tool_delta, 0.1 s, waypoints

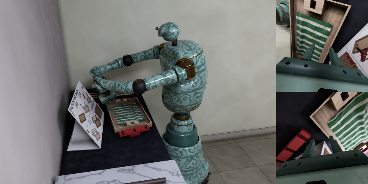R -301 901 1910, 21 96 -16, 96 -24 -17, 48. L -203 877 1702, 31 93 18, -89 36 -30, 48. Base. Camera 1002, -1 41 91, 100 3 0

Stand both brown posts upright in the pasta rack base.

R500494501502497504500 L494500500499499499500 B500499500
